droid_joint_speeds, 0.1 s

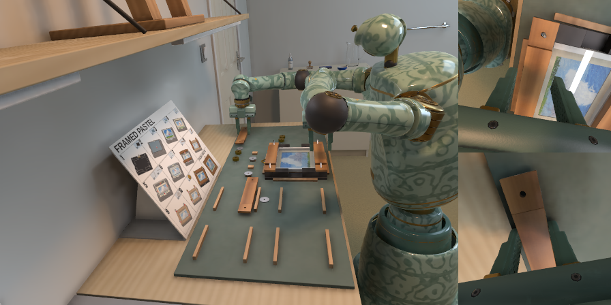R joints 104 27 -84 60 -131 113 86, 669 -221 24, 2 2 -100, -100 -1 -2, 35. L joints 124 40 -89 136 144 -108 40, 354 131 95, -1 0 -100, 100 0 -1, 45. Torso joints 192. Base. Camera 414 1149 531, 22 -89 -40, -98 -19 -10

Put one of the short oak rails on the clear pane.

[0.14, -0.05, -0.05, -0.08, 0.03, 0.12, -0.09, 0.76, -0.08, 0.31, -0.02, -0.10, -0.01, -0.16, -0.31, 0.59, 0.000, 0.000, 0.000, 0.00]
